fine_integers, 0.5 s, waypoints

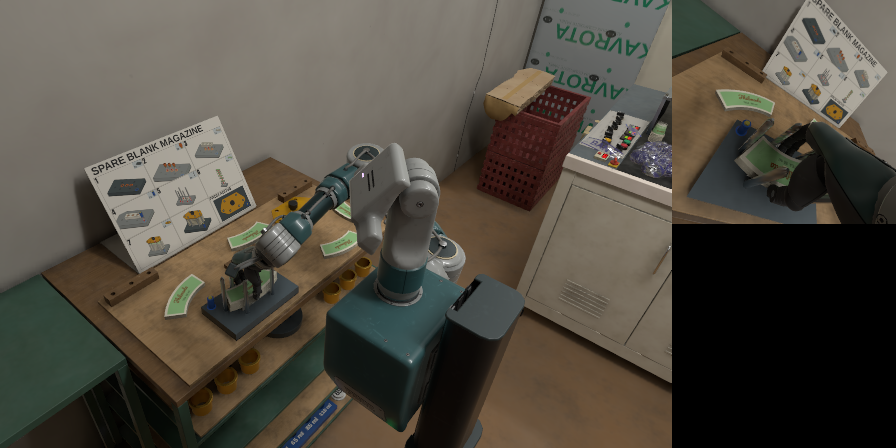R 454 -24 76, 1 0 -100, 99 -16 1, 46, tips 15 14 125, 24 75 126, 7 77 125, -10 43 56, -22 42 51. Base. Camera -206 537 936, 47 -64 -61, -78 -62 5
45407,-2382,7559,23906,20248,87,4640,1481,1445,12457,2354,7485,12565,659,7685,12532,-995,4312,5565,-2192,4207,5066,0,0,0

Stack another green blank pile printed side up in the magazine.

45441,-2329,8366,23930,20274,-56,5505,1485,955,12464,2371,8052,12565,640,8238,12558,-1008,4339,5555,-2155,4207,5059,-2,-3,1
